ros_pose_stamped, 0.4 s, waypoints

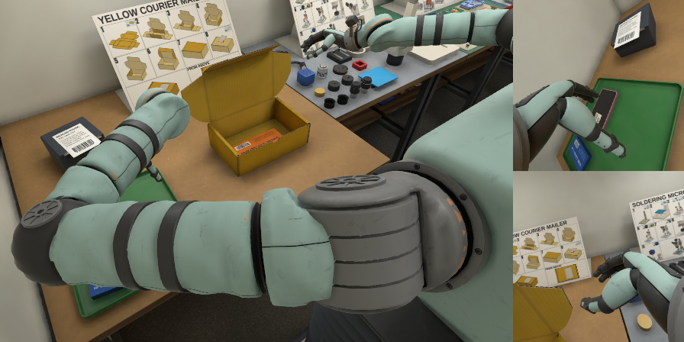R 659 -246 186, 37 76 -53, 90 -44 0, 40, tips 12 13 104, 18 65 106, 3 66 105. L 538 333 116, 0 -1 -100, -53 -85 1, 81, tips 12 10 103, 18 -89 104, 3 -89 105. Base. Camera -10 404 647, 57 -40 -72, -58 -82 0
right_pose: {position: {x: 0.6585, y: -0.2462, z: 0.1858}, orientation: {x: -0.743, y: -0.462, z: -0.410, w: 0.257}}
right_gripper: {position: 0.0398}
right_thumb: {thumb_x: 0.0125, thumb_y: 0.0131, thumb_z: 0.1043}
right_index: {index_x: 0.0182, index_y: 0.0653, index_z: 0.1057}
right_middle: {middle_x: 0.0035, middle_y: 0.0656, middle_z: 0.1051}
left_pose: {position: {x: 0.5377, y: 0.3331, z: 0.1155}, orientation: {x: 0.961, y: -0.276, z: 0.000, w: 0.004}}
left_gripper: {position: 0.0806}
left_thumb: {thumb_x: 0.0125, thumb_y: 0.0104, thumb_z: 0.1033}
left_index: {index_x: 0.0179, index_y: -0.0887, index_z: 0.1043}
left_middle: {middle_x: 0.0030, middle_y: -0.0889, middle_z: 0.1055}
base: {forward: 0.0000, left: 0.0000, turn_left: 0.000}

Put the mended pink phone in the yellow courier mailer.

right_pose: {position: {x: 0.6583, y: -0.2465, z: 0.1864}, orientation: {x: -0.743, y: -0.462, z: -0.410, w: 0.257}}
right_gripper: {position: 0.0386}
right_thumb: {thumb_x: 0.0126, thumb_y: 0.0126, thumb_z: 0.1043}
right_index: {index_x: 0.0182, index_y: 0.0652, index_z: 0.1057}
right_middle: {middle_x: 0.0030, middle_y: 0.0649, middle_z: 0.1049}
left_pose: {position: {x: 0.5428, y: 0.4273, z: 0.0955}, orientation: {x: 0.999, y: -0.054, z: -0.004, w: -0.001}}
left_thumb: {thumb_x: 0.0125, thumb_y: 0.0105, thumb_z: 0.1034}
left_index: {index_x: 0.0179, index_y: -0.0886, index_z: 0.1044}
left_middle: {middle_x: 0.0030, middle_y: -0.0892, middle_z: 0.1054}
base: {forward: 0.0007, left: 0.0003, turn_left: 0.000}
